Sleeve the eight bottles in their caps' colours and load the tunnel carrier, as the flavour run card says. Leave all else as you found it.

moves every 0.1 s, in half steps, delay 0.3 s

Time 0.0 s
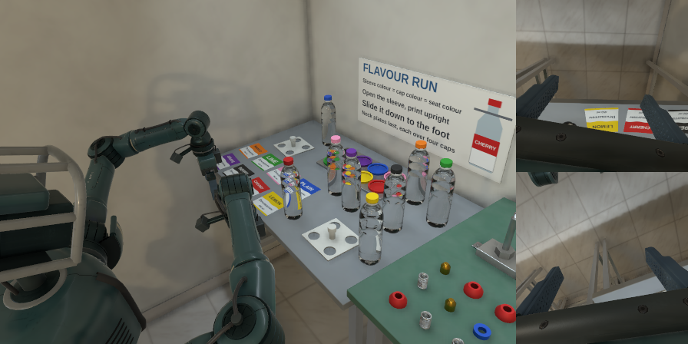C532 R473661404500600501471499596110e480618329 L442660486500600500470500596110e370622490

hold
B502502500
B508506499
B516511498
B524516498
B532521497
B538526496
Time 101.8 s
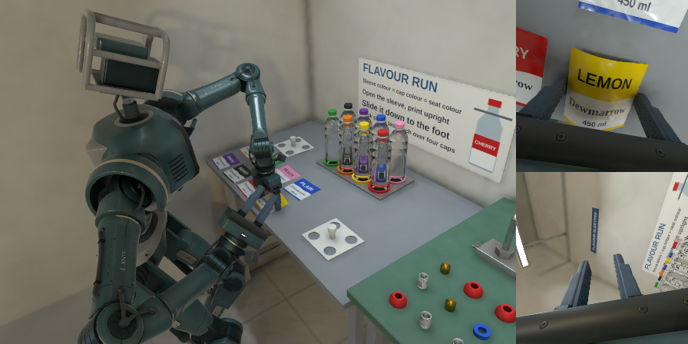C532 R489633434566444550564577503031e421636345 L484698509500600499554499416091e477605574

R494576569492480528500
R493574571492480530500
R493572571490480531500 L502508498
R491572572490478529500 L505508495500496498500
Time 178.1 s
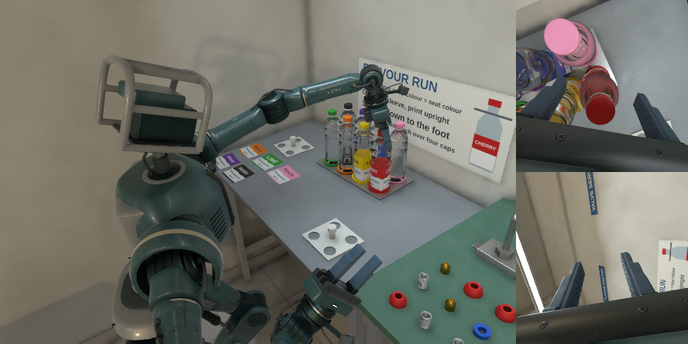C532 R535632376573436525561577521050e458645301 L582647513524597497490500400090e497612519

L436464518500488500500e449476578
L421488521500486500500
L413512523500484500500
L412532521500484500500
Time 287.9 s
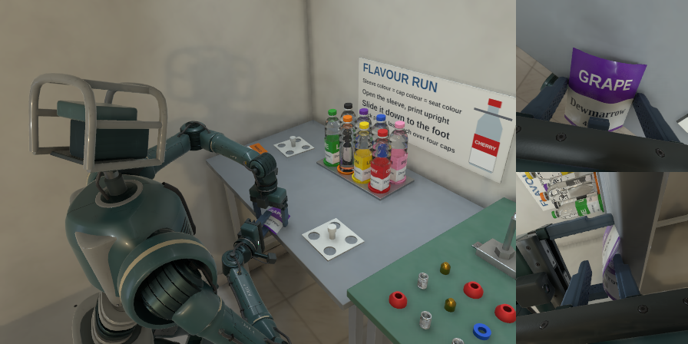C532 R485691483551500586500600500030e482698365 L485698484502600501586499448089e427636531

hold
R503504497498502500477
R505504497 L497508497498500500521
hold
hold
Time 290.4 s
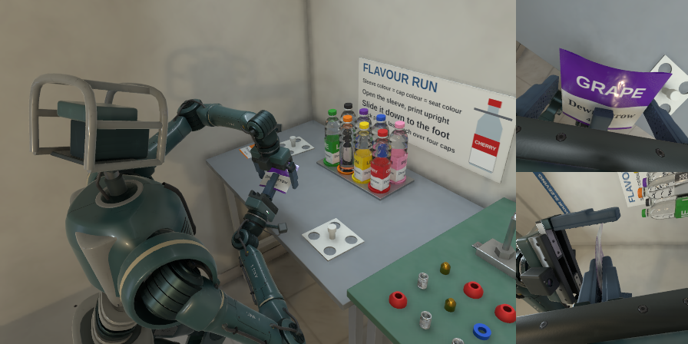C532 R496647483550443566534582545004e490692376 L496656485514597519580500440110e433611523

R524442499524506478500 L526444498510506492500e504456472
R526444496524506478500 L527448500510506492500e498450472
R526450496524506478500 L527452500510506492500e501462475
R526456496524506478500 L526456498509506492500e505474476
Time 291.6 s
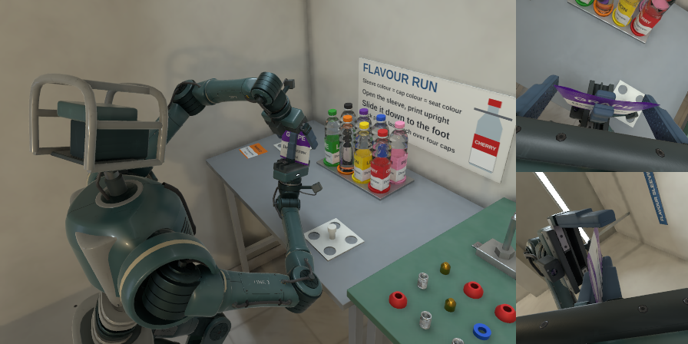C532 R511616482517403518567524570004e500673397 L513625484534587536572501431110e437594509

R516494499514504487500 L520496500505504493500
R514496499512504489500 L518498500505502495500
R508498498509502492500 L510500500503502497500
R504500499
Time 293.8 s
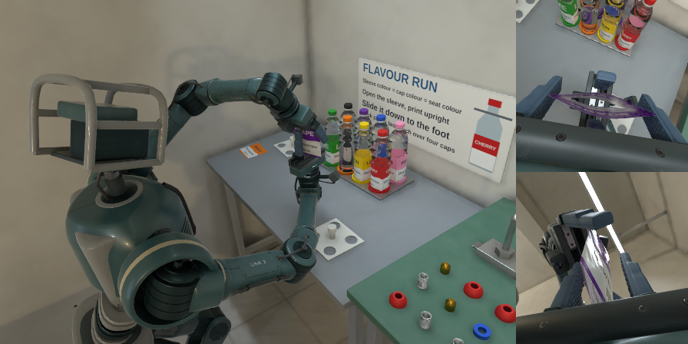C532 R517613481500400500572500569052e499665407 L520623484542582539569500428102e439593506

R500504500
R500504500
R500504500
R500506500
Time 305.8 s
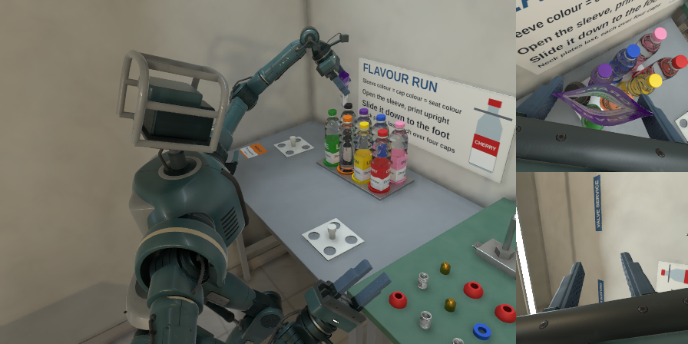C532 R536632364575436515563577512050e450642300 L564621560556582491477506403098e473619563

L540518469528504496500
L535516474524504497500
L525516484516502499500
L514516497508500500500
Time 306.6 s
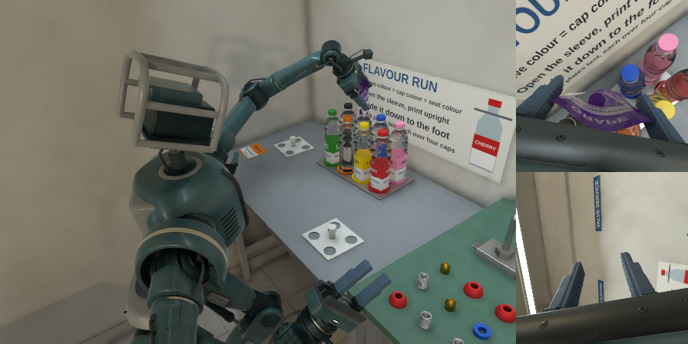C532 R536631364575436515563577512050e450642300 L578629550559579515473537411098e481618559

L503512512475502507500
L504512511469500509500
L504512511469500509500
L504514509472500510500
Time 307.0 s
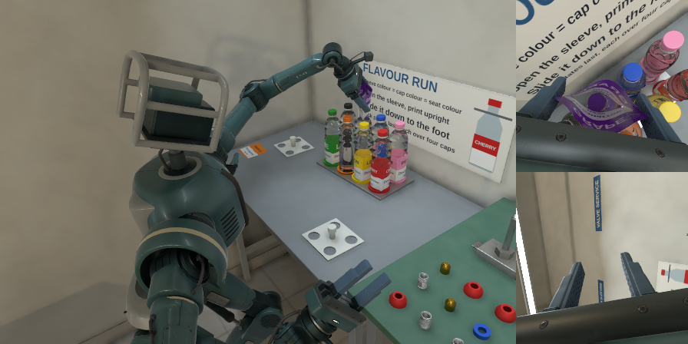C532 R536631364575436515563577512050e450642300 L579632552556582507472527408092e481619559

L502518508479500507500
L501524506487500505494
L499528504
L500532500498500502490
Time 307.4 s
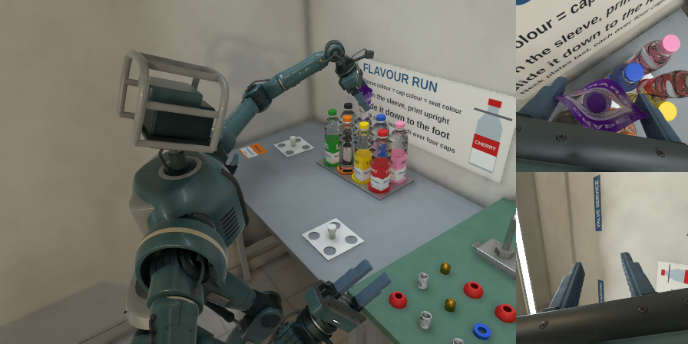C532 R536631364575436515563577512050e450642300 L579635554551585488471504404092e484620557

L500534500501500504500
L500534500504500507490
L498536500505500513490
L496538501506500519500
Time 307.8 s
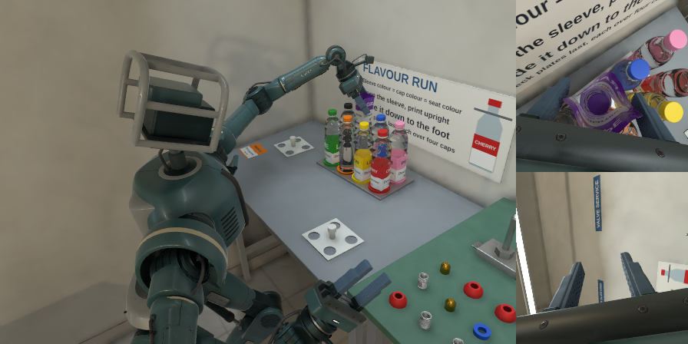C532 R536631364575436515563577512050e450642300 L579641555549586484471499404080e484622558

L496538501507500523500
L496538501507500523497
L498536500507500521500
L498534502506500517500
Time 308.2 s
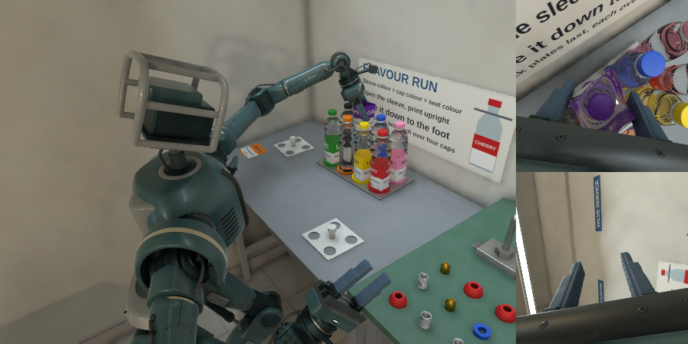C532 R536631364575436515563577512050e450642300 L579649555539591488471500404070e488623555

L498524500504500511500
L498516500503500505523
hold
L500502500500500502500
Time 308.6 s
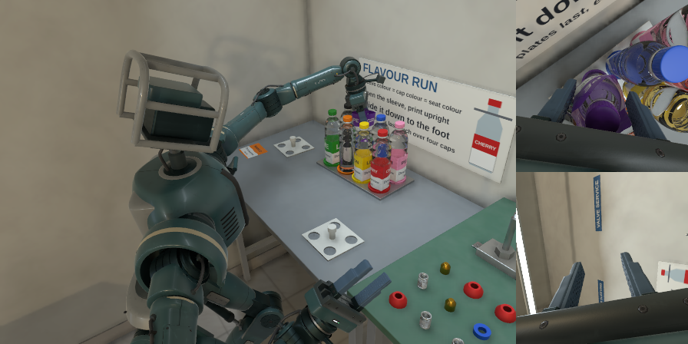C532 R536632364575436515563577512050e450642300 L578657555525597492471499404067e493623552

hold
hold
hold
hold
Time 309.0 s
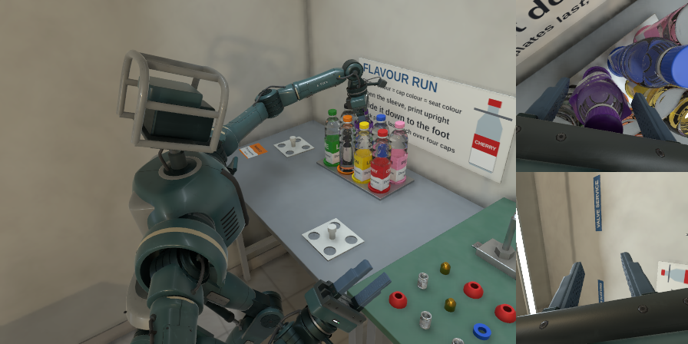C532 R536631364575436515563577512050e450642300 L578658555523597493471500404090e494623551

hold
L500490500
L500480500
L500462500
L500448500
L498434498500498500500
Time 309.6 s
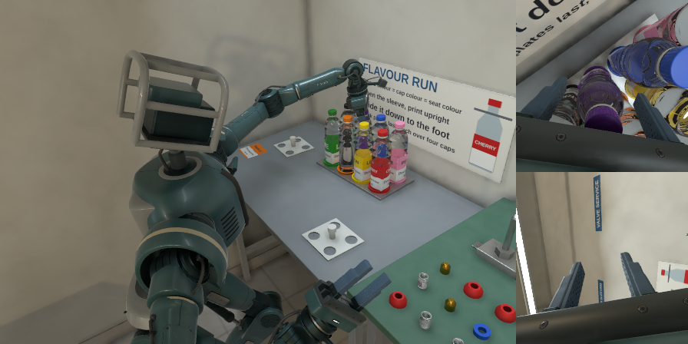C532 R536631364575436515563577512050e450642300 L578657555523597493471499404090e494622551

L498428498500496500520
L491428496502490498500
L482436492502484498500
L469456488500478500500
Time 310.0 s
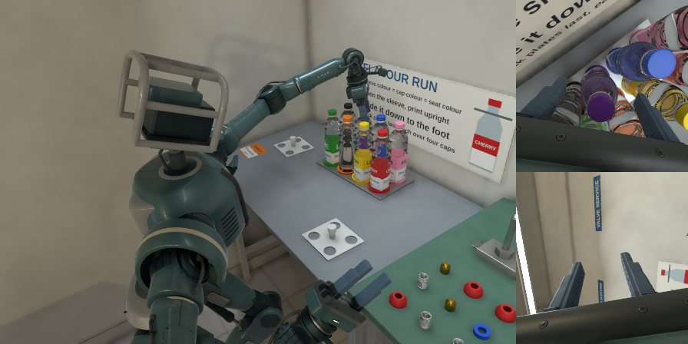C532 R536631364575436515563577512050e450642300 L578647555523597493471499404090e496618548

L460474484500474500500e462494531
L455492483500474498500
L457504483500476498500
L468510486500482500500
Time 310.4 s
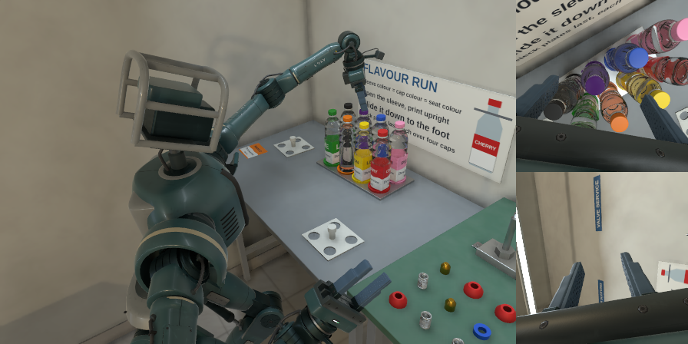C532 R536631364575436515563577512050e450642300 L573633553524597496485500401110e491612550

L480506492500488500500
L491502496
hold
hold
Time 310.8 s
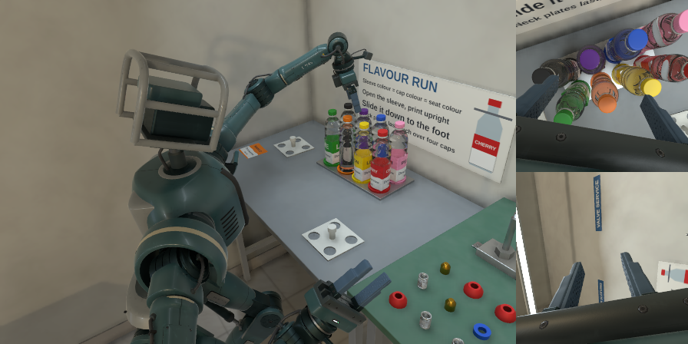C532 R536632364575436515563577512050e450642300 L565633550526597501501500400110e484615556

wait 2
B498499504
B491498516
B483496532
B474493547
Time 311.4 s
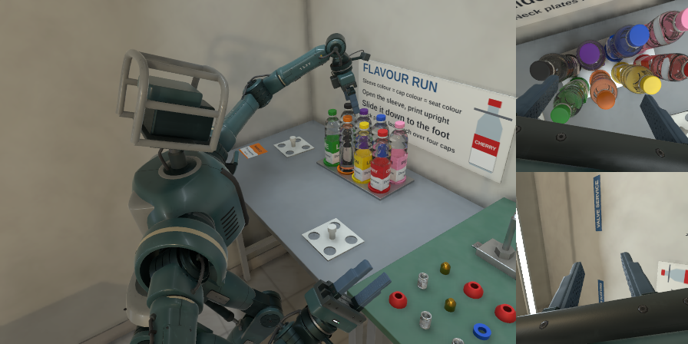C532 R536632364575436515563577512050e451642300 L564633549526597501502500400110e483615556

B468491558
B465489565
B465489567
B466490564
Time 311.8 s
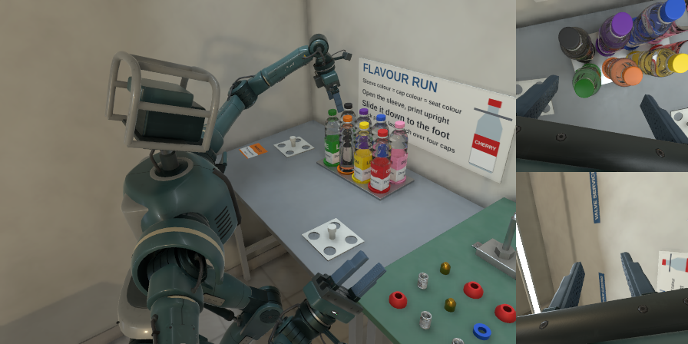C532 R535632374573436523561577519050e458642301 L542634561526597504513500401110e457615559

B469491557
B475493546
B483495531
B493498514
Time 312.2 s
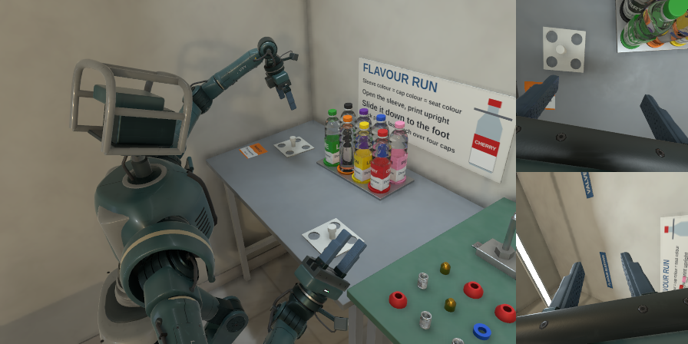C532 R529631391567436537556577531050e468642304 L500633576525597509532500405110e417615557

hold
hold
hold
hold
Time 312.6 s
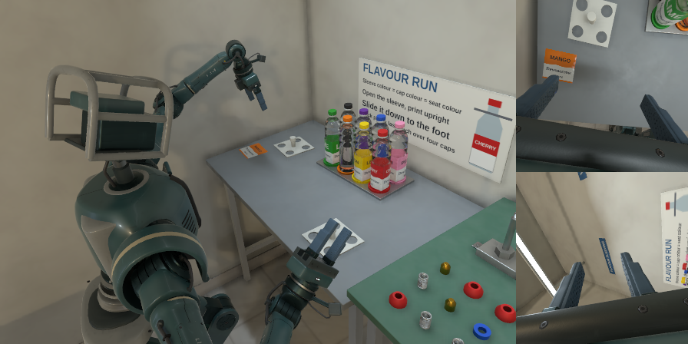C532 R526631397564436542554577535050e471642305 L482633579524596511540500408110e406615555

hold
L497510507
L493524514500498500500
L487544523
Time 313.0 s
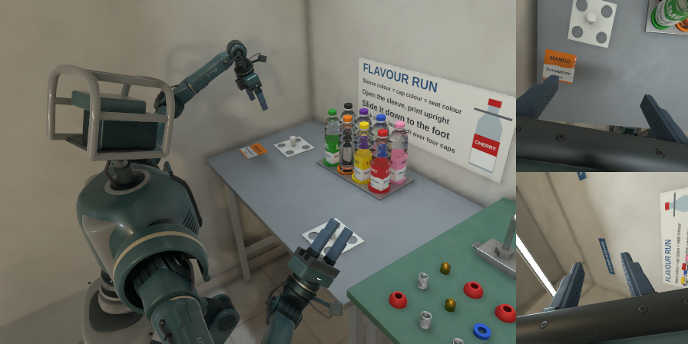C532 R526632397564436542554577535050e471642305 L483633579524597510540500408110e406615555

L484558532500496500500
L480574541500496500500
L475584546500496500500
L474588549500494500500
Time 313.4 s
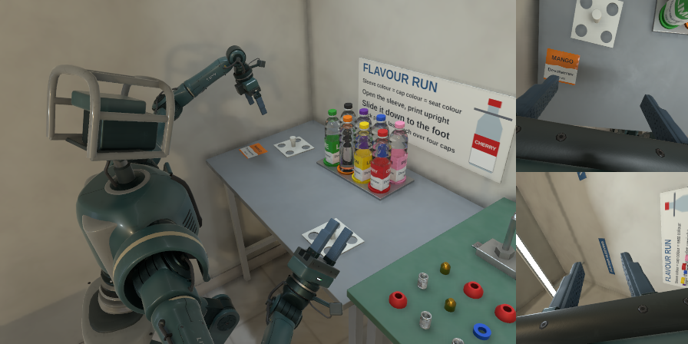C532 R526631397564436542554577535050e471642305 L480642584523597511541500409110e402619556

L476588548
L476588550500496500500
L474586549500494500500
L476576542500494498500
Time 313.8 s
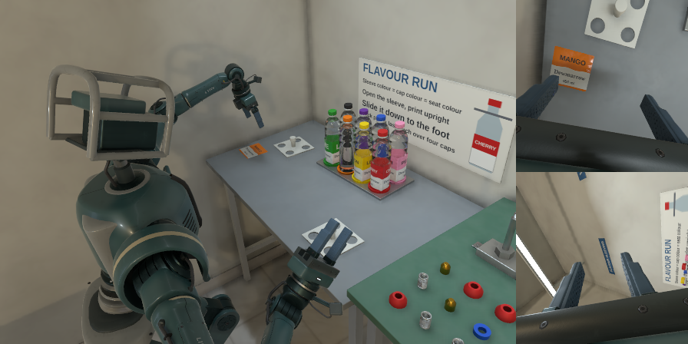C532 R526631397564436542554577535050e471642305 L475661594523597512544500410110e396626557

L481564537
L487546527500498500500
L493530516
L497514507
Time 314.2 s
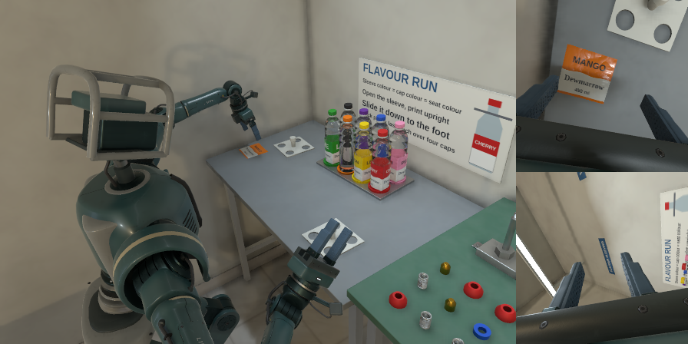C532 R526631397564436542554577535050e471642305 L470678604523597512548500412110e394630558

hold
hold
hold
R496512509498498502500 L500506502497500505500
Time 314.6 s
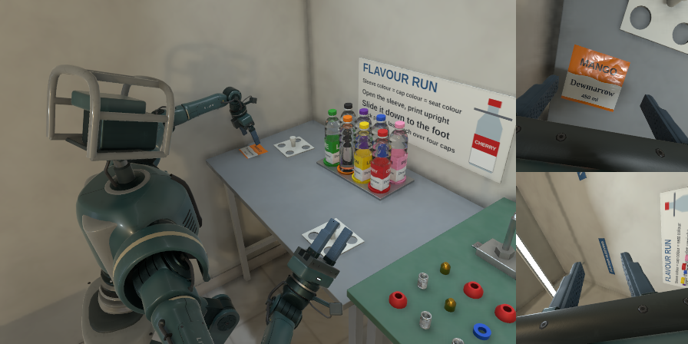C532 R526631397564436542554577535050e471642305 L469682606523597512548500412110e394631558

R491528522495496505481 L499516504494502510500
R484548540490492510500 L501530506491506516500
R477564554486488513500 L500540508489508523500
R471574564485486514500 L500542508489508523500
R470576568483486516500 L501540506490508521500
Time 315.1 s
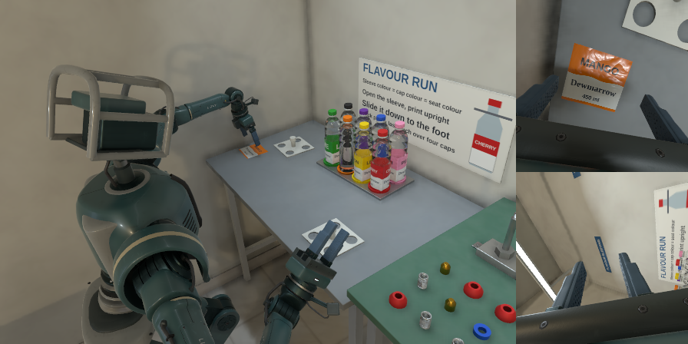C532 R524637402565440547549580534036e472646306 L468686607516598508546500411110e400632558

R466576571483486516500 L501532504493506514500
R467572573483486516500 L500526502
R463570577483484516500 L498522502498500502500
R462566578483484516500e515552540 L498520502
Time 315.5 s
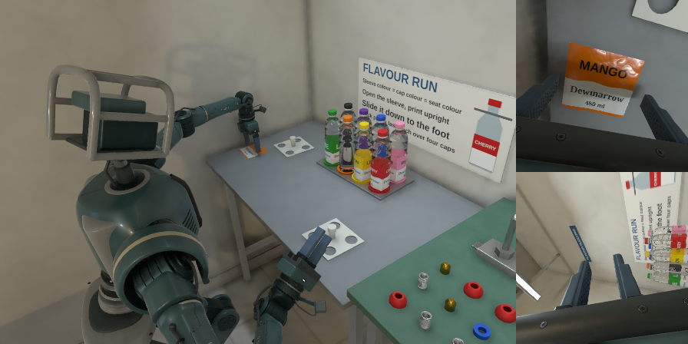C532 R518654416566454560536589528031e475658311 L469694608502600499541499409110e416635555

R462560580483486516500e517550543 L500514500
R460554582483486516500 L502508500
R459550586483486516500
R458546589483484518500 L500508500500500500482
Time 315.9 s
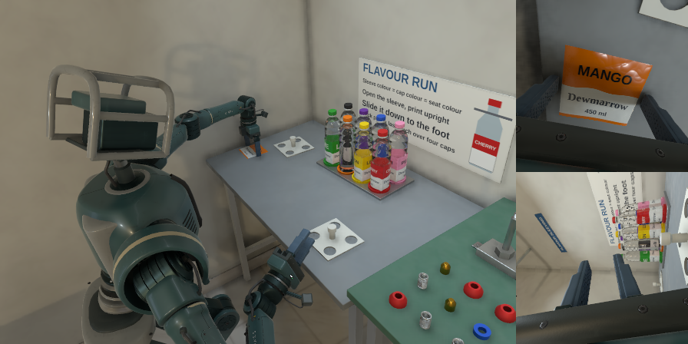C532 R509668434563470572523595519031e478670320 L468698608500600499541499409110e418636554

R458536589483484516500e523542569
R456532589483486516500e527536576 L502506498
R462530580485488514500e521530571
R471532564488490511500e513522559
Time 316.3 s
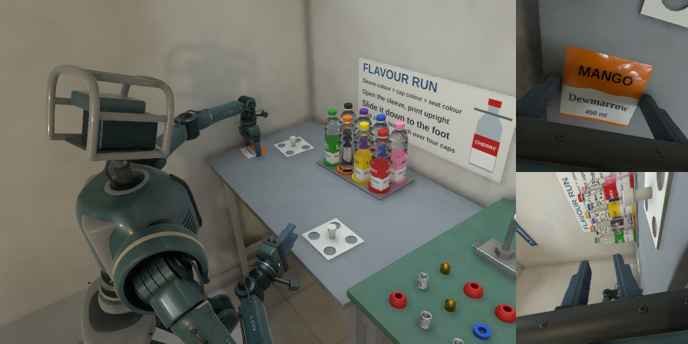C532 R500678453557487581509599509031e481681334 L468698608500600500542500409099e417636554

R484542540493494508500e501518535 L502506489
R496544519497498503500 L504506479
R499538506 L506506462e472492510
R500524502 L507506447496498501500
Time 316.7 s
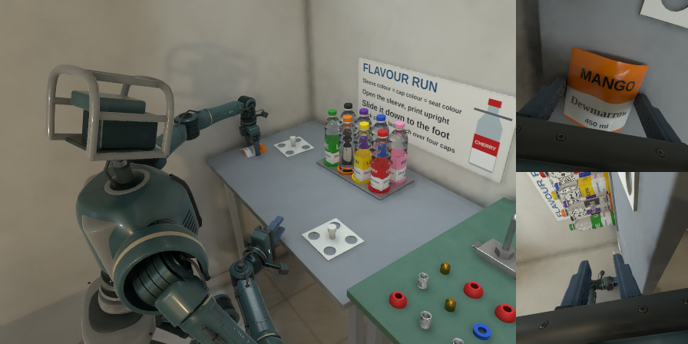C532 R493686467552499585501600501031e484687347 L469698608500600500542500409092e416636554

R500512502 L510506434496496501500
R500504500 L515508425498496498500
L518508422498494498500
L520508422496492501500
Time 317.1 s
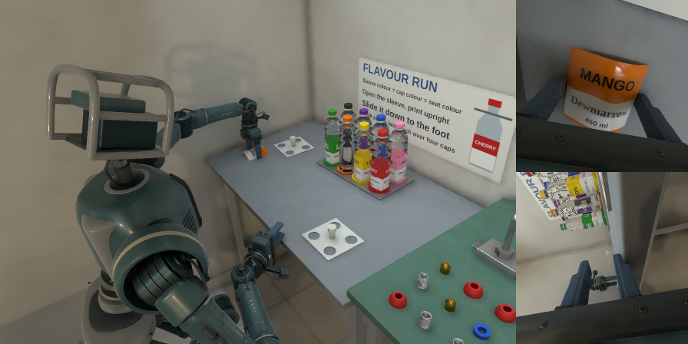C532 R493691468552499586501600500030e482689347 L470698598500600500543500410092e409634556

L522508420496492501500
L522508422496492501500
L522508422496490501500
L524508423498488500500
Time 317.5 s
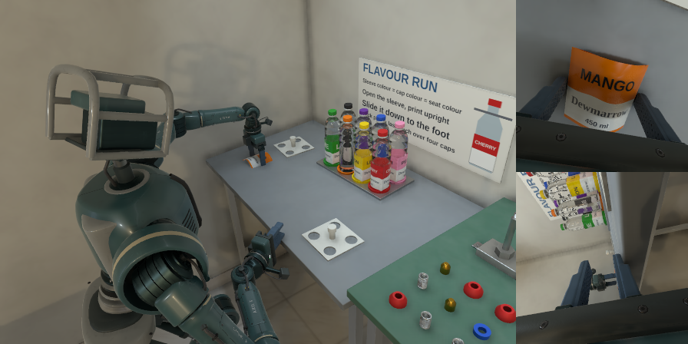C532 R493691468552499586501600500030e482689347 L475698583501600500548500412091e405634557

L524508421498488500500
L524508423498488500500
L526508421498486500500e522494497
L526508421498486500500
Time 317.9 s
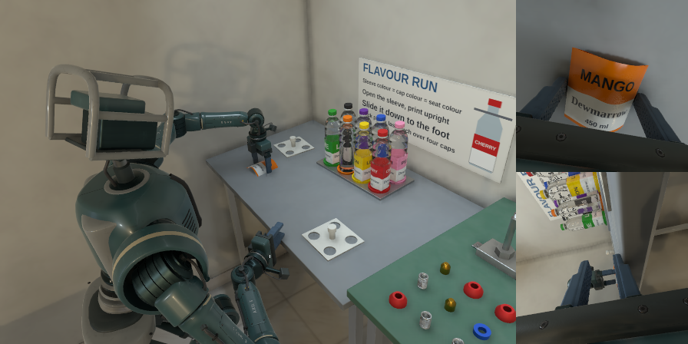C532 R493691468552499585501600500030e482689347 L479698567501600500555500417089e406634557

L525508425498486500500
L524508423498486500500
L523508426498484500500
L523508426498484500500
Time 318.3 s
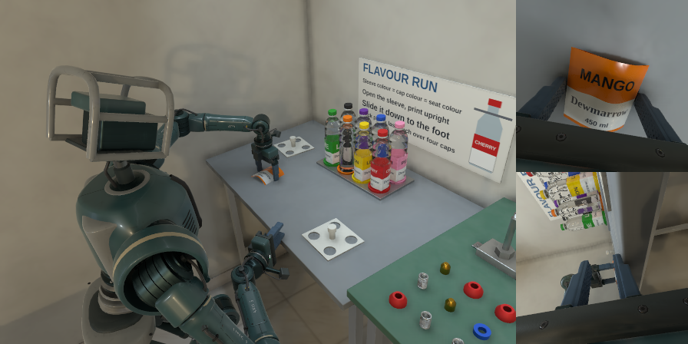C532 R493691468552499585501600500030e482689347 L485698551501600500563500423092e411633556

L524508423498486500500
L524508423498486498500
L524508423498486500500
L524508423498486500500
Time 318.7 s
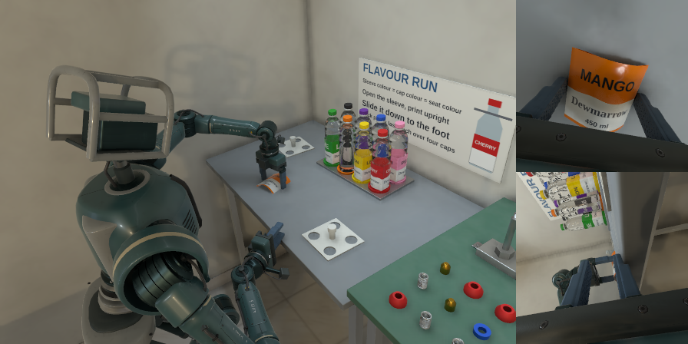C532 R493691468552499585501600500030e482689347 L490698536501600500572499431092e418634554

L520508424498488500500
L520508422500488498500e544500478
L520508424500488498500e546496476
L520508422498490500500
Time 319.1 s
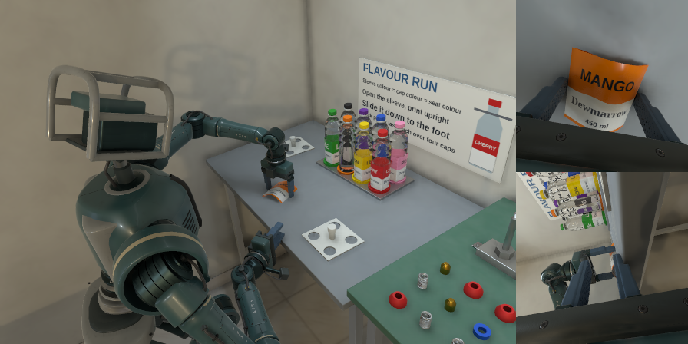C532 R493691468552499585501600500030e482689347 L495698520501600500579499438092e427634550

L520508420498492500500
L515508417498492500497
L513508417498494500500
L509508418496496501500
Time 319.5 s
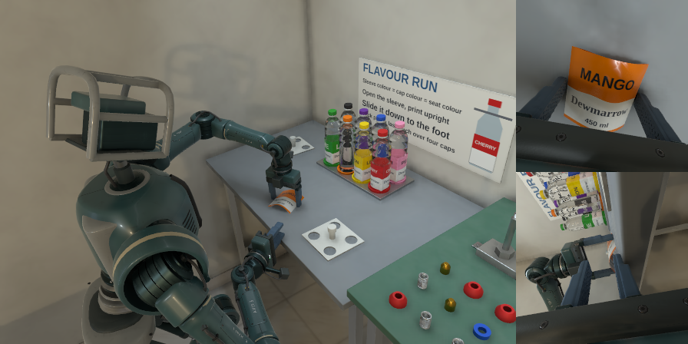C532 R493691468552499585501600500030e482689347 L500698505501600501583499445090e437634545

L501508420496498501500
L491508422
L482508426
L477508433496500501500
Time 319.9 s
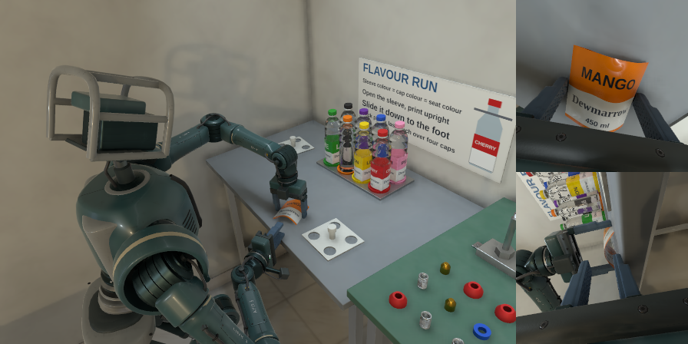C532 R493691468552499585501600500030e482689347 L502698489502600501586499449088e446634538

L473508440
L470508447
L472508455
L477508462
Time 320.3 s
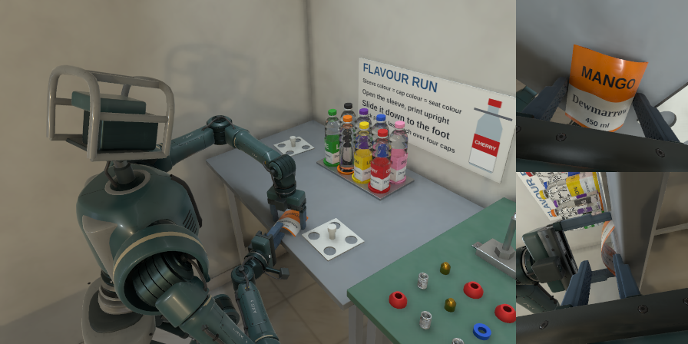C532 R493691468552499586501600500030e482689347 L498698477501600501586499448089e450634534

L483506471
L487506478
hold
hold
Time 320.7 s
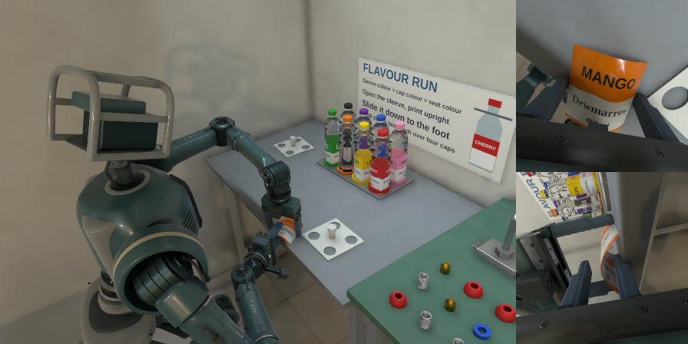C532 R493691468552499586501600500030e482689347 L494698470501600500586499448089e452635531

hold
hold
R502504500498498502477
R504504499 L499506496498500500522
R504502499
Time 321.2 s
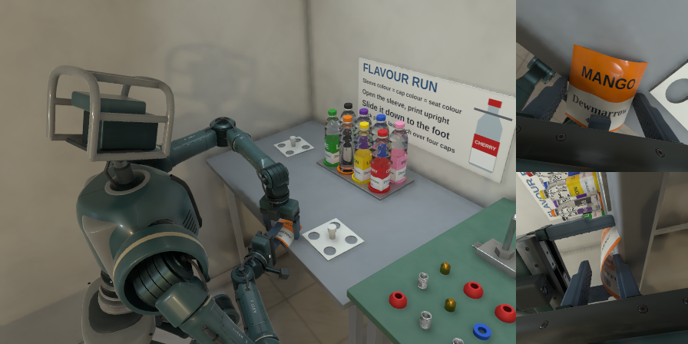C532 R493691468552499586501600500030e482689347 L493698469501600500586499448089e453635531

hold
hold
hold
hold
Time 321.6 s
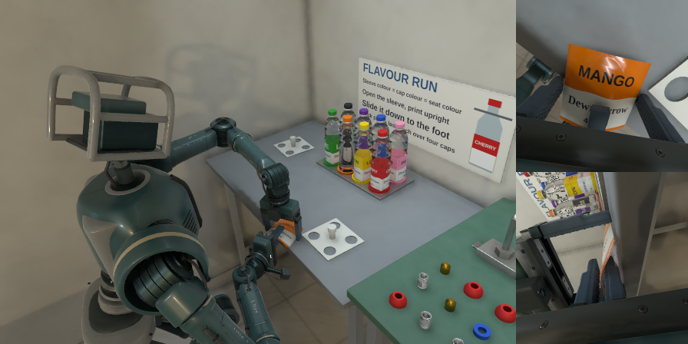C532 R494692468551500586500600500004e482689347 L494698468501600500585499448107e453635531

R500496500 L499502504
R502480502505504497500 L502484508504502501500
R507460503512506491500 L508462510508504500500
R509446504518506488500 L512448510508506498500
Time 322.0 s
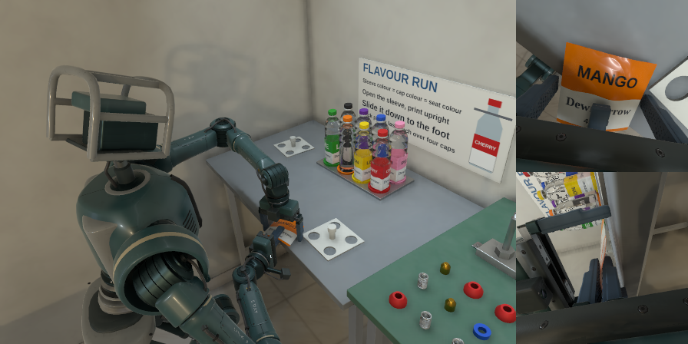C532 R494691468551500586500600500004e482689347 L493698468502600499586498448110e452635531

R511442506520508488500 L514446509507508496500
R514440507520508488500e503504522 L516444509509508494500
R516434507519508486500e507502525 L516440509509508494500
R516432509521510485500e506504529 L516436509509508494500
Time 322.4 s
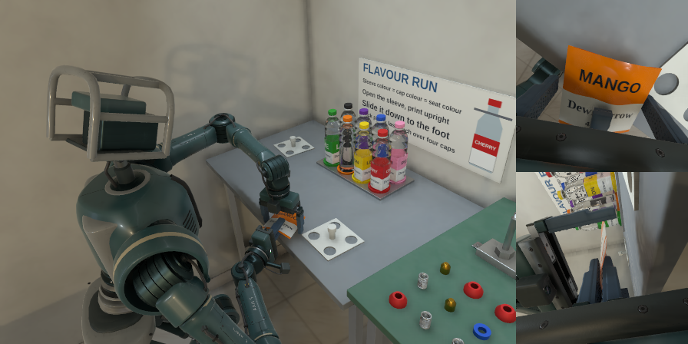C532 R496681469555486583508599511004e481691350 L495688470503600504583500444110e453629530

R517432511523510483500 L519430510509508494500
R521428510522510481500 L521426510509510492500
R520426508522510481500 L521426510509510492500
R521426510524510480500 L523426511509510492500
